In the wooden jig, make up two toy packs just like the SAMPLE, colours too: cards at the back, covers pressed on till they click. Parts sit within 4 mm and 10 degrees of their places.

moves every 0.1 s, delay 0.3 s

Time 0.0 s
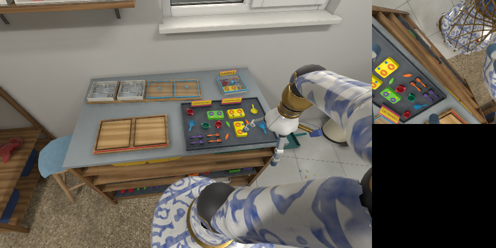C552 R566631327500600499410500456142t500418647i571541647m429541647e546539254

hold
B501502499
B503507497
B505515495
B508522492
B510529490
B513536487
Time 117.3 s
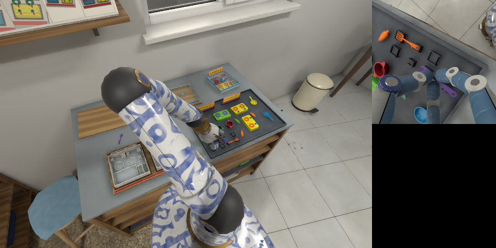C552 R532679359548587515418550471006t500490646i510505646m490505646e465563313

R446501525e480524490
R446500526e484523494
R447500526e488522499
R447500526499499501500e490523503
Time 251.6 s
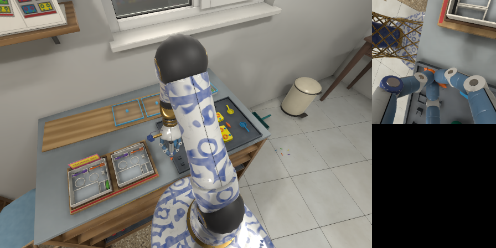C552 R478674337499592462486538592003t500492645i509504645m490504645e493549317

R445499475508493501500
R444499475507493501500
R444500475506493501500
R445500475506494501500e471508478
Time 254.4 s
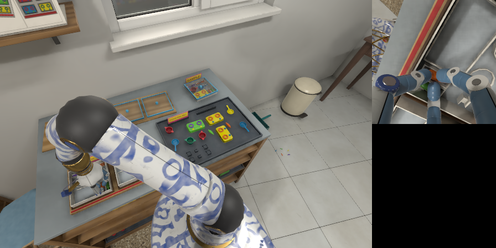C552 R409687307503600492458509591011t500486646i512506646m489507646e456562293

R500494501
R500491501t500497500i503502500m497501500
R500489501t500493500i506504500m494503500
R500489500
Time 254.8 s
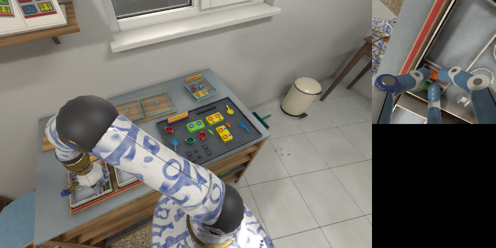C552 R409686308503600492458508591013t500485647i513507646m487508646e456561293

R500491500
R500492500
hold
Ri501500500
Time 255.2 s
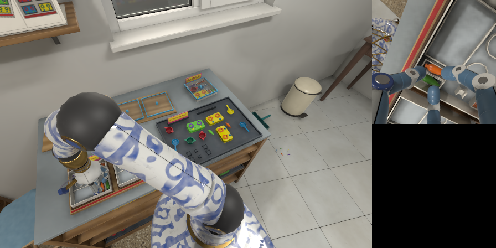C552 R409682308503600492458508591025t500479647i518510646m482510646e458559292

hold
hold
R511495506501505499500t500494500i505503500m495503500
R524491512501512499500t500489500i509506500m490506500
R537493520501519499500t500485500i513508500m486508500
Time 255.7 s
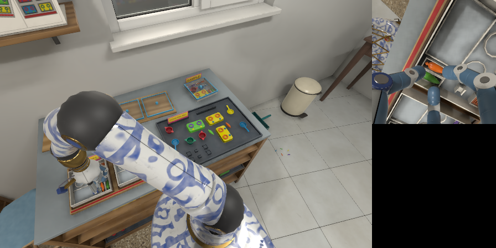C552 R409680308503600492458509591027t500478647i519511646m481511646e459558292

R547497526501524498500t500483500i515509500m485509500
R553499529501529498500t500483500i515509500m485509500
R556500530501533497500
R557500530502536497500
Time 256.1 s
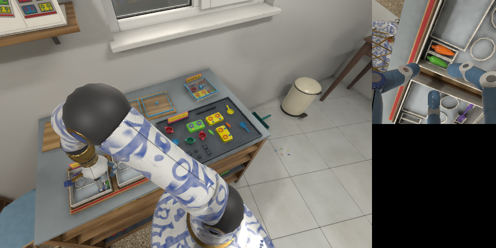C552 R418678313503600493474508596048t500468647i527516646m473516646e464554293

R557500530502538497500
R556500530502539497500
R554500529502539497500i501500500
R552500528502539498500
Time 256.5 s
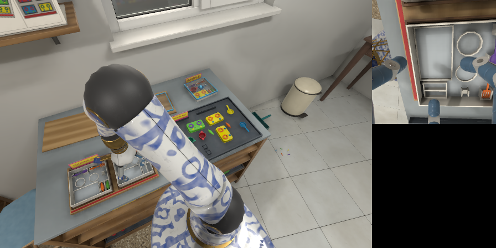C552 R442678325502600494522506597080t500451647i541524647m459524646e473548296

R552500528502539498500
R551500528501539498500
R551500527501539498500
R551500528501539498500
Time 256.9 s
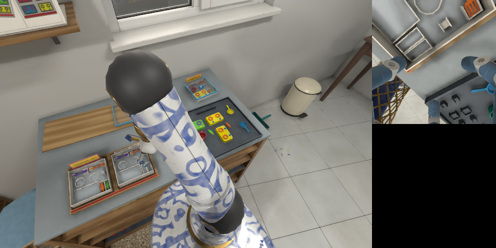C552 R465678338501600495573502569082t500451647i542524646m458524646e480546301

R551500528502539498500
R552500528502539498500
R554500528501538499500
R555499530501538499500
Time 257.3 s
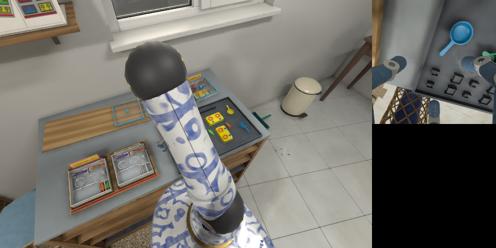C552 R487678350501600496599500516082t500451647i542524646m458524646e485546308

R557500530502538499500
R557500530502537499500
R556500530501534500500
R553501528501529500500
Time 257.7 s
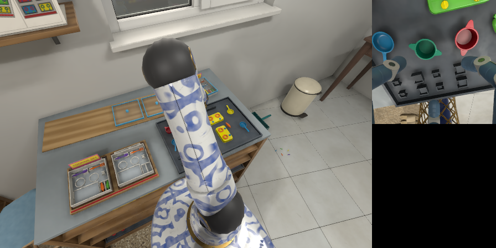C552 R510677362500600498591499459082t500451647i542524646m458524646e489551318

R547503525501524499500
R535510518501519499500e511522522
R522516512501514500500e508520518
R511511506501507500500
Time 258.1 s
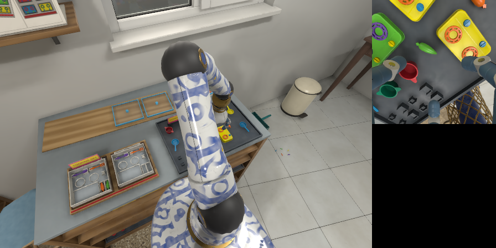C552 R534678375500600499559499419082t500451647i542524646m458524646e496559331

R503504501
hold
hold
R500506501501501500500
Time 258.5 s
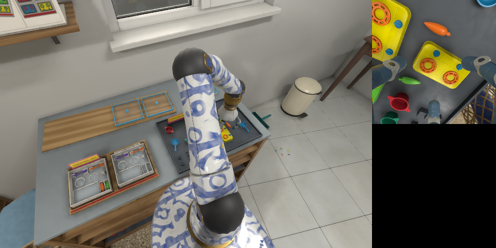C552 R545682380500600499541500409082t500451647i542524646m458524646e500566338

R500513501501502500500
R501516500
R501516500500501500500
R501515501
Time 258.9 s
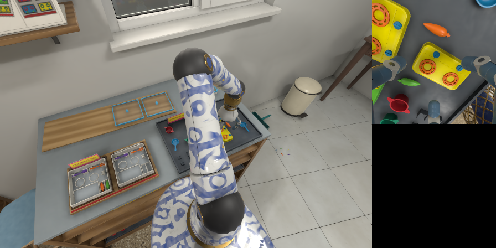C552 R545683381500600500540500408082t500451647i542524646m458524646e501567339

R500513501
R500508500
hold
hold
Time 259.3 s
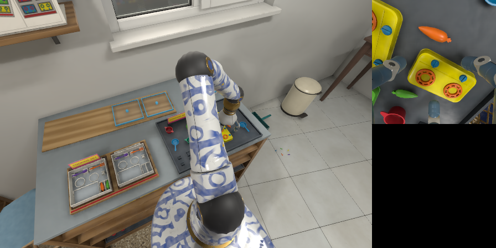C552 R546690381500600500538500408082t500451647i542524646m458524646e502571342

Rt500503500i497499501m502498501
Rt500505500i495497501m504497501
Rm504497500
Rt500505500m504498500
Rt500505500i495498500m505498500
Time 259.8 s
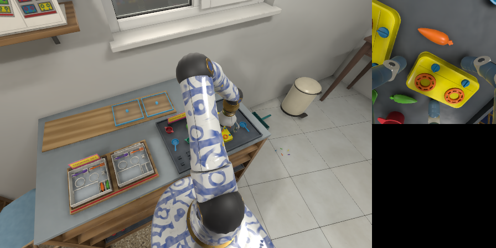C552 R546692381501600500538500408081t500451647i542524646m458524646e502572343

Rt500505500m505498500
Rt500506500m505498500
Rt500506500i496497500m505497500
Rt500506500i496497500m505497500
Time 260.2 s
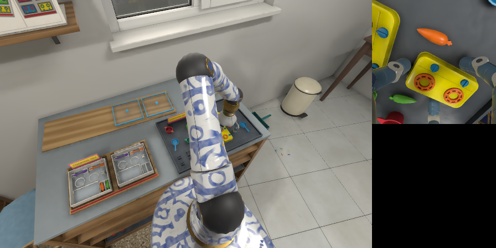C552 R546692381501600500538500408072t500458647i540523647m462522647e502572343

Rt500506500
Rt500501500i499500500m501499500
Rt500503498i495497499m505497498
Rt500505498i491495499m508495498
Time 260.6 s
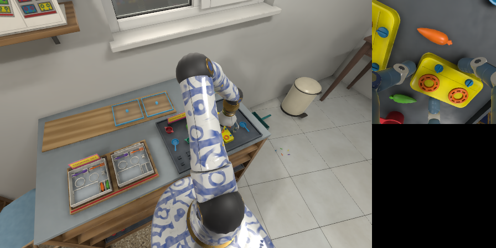C552 R546692381501600500538500408063t500465647i538522647m466520647e502572343

Ri492495499
Rt500505499
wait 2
R500488500500498500500
R498475499500494500500
R488466493501484500500
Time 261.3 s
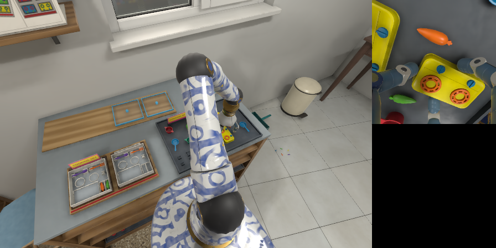C552 R546692381501600500538500408059t500468646i538522646m467519646e502572343

R475466487501474500500i492499499m509498498
R462477481500466500500t500501500
R452491477500462499500
R450498476500461499500
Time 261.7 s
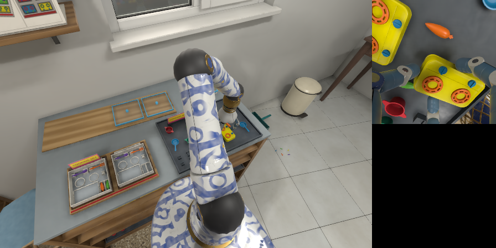C552 R544683380501600501549501413057t500470646i537519646m467518646e500565337

R452499476500461499500m508499499
R454499478500461499500
R456500479500461499500i491499499
R458500479500461499500m509498498
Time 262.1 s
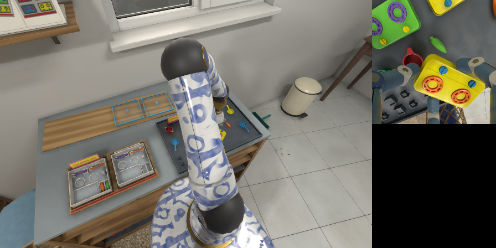C552 R525677371501600503587500450057t500470646i537520646m467518646e495553324

R459499479500461499500m509499498
R460499480500461499500
R461500481500462499500
R462500481500462499500
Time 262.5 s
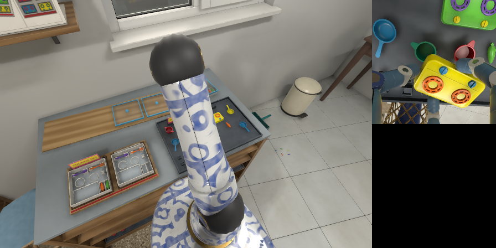C552 R506677361501600503600498507057t500470646i536520646m467518646e492547315

R462499481500461499500
R462499481500461499500t500500499
R462500482500462499500i491499498m509499498
R463500482500462498500t500499500
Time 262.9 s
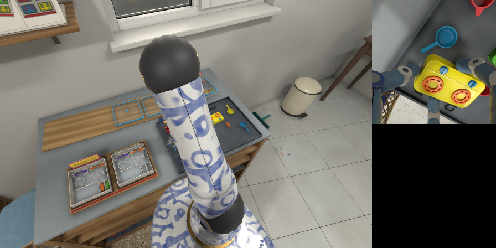C552 R489677353501600504579496561057t500470646i537520647m467518646e490545308

R463499482500461498500t500502500i493497499m507497499
R462499481500461498500
R462499481500462499500
R462500481500462499500
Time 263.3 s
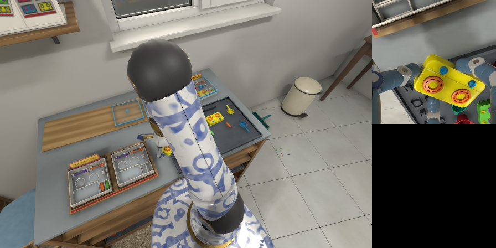C552 R473677345501600505532495595057t500470645i537520646m467518646e486544303

R462500481500461498500m508498498
R461500481500461498500
R460499480501462498500
R460499480501462498500
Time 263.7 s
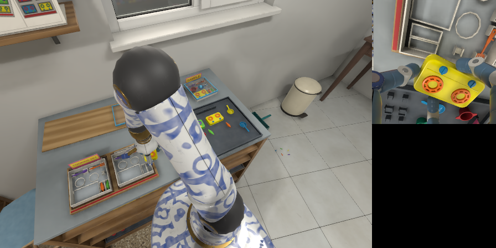C552 R456677337501600506474495596057t500470646i537520646m467517647e481545300

R459499480500461498500i492498499
R457499479500461497500
R455499478500462498500
R452500476500462498500
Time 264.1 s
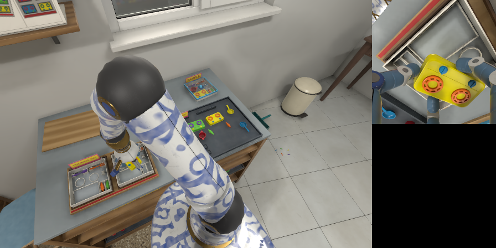C552 R439677329501600507425496566056t500470646i537520646m467517646e476547297

R451500476500462498500
R451499476500465498500
R454499477500469498500
R461500481500475499500
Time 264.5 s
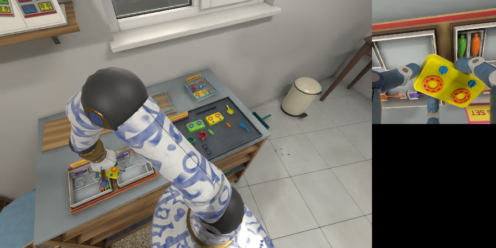C552 R419677319502600508401501513056t500470646i537520646m467517646e468552297

R470500485500482499500i492499499
R484499492500491500500
R495499497500497501500
hold
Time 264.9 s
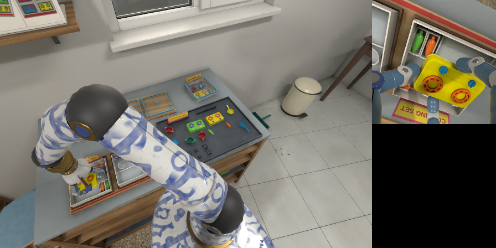C552 R400677310502600508406505466056t500470646i537520646m467517646e459559297

hold
R500500500m508499499
hold
R503505501
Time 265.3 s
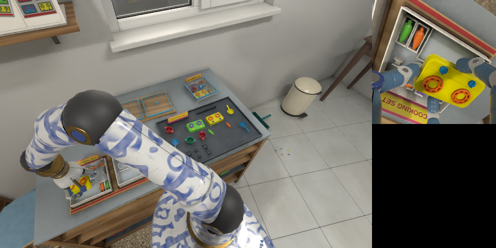C552 R396677307501600508409505458057t500470646i537520647m467517646e457561296

R507514504501501500500m508498498
R507519505501502501500
R504518502
R502514500
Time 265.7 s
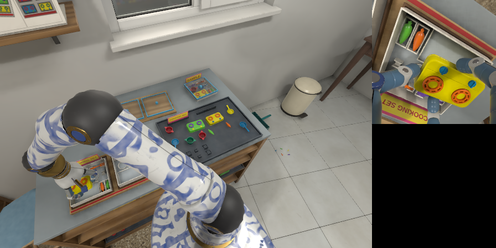C552 R396678308501600509409505459057t500471646i537520647m467518647e457562297

R500510500
R499507500m508499498
R497503499
R497501498i496499499m504499499
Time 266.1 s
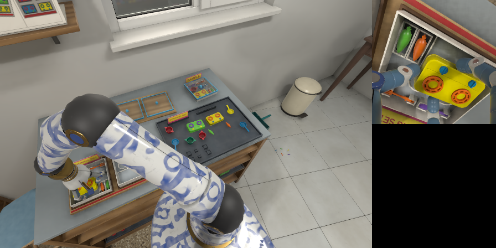C552 R398685309501600509408504460057t500471646i537520647m467518646e455564297

R499502499499500501500t500501500i501500500m500500501
Rt500499500i501501500m499500500
R500501500500500501500t500498500i502501500m499501500
R500500500496500499500t500497500i503502500m499501500
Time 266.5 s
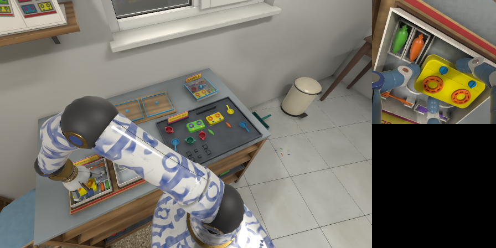C552 R397687308500600509408504460057t500470646i537520646m466518646e454566297

R500497502488500497500t500497500m498502500
R501495504484499495500t500489500i506505500m495504500
R504494506483499494500i504503500m497503500
R506495502484500494500t500492500i501501500m499502500
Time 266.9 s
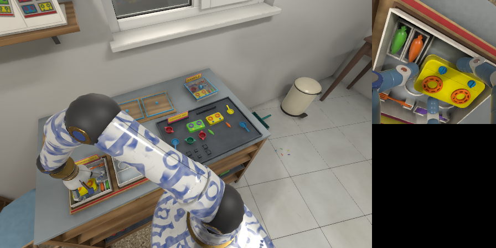C552 R397687309500600506408502460061t500468646i538520646m464519647e454566300

R506497497488500496500i498499500
R505499492493500497500t500498501i496498500
R505500490
R505501490
